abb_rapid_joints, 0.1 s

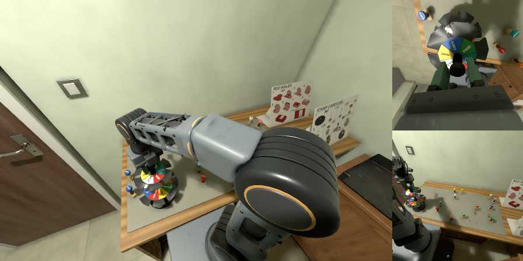R joints -34 -6 115 0 71 -167, 339 185 259, 1 1 -100, 35 -94 0, 38. Torso joints 489. Base. Camera 18 136 674, 70 -27 -66, -37 -93 0
MoveAbsJ [-33.5,-6.3,114.6,0.1,71.1,-166.8], vmax, fine, tool0;
g_MoveTo 38.2;
Set_torso [488.9];
Set_base [0.0,0.0,0.0];

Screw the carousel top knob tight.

MoveAbsJ [-33.6,-6.3,114.5,0.1,71.3,-166.2], vmax, fine, tool0;
g_MoveTo 25.2;
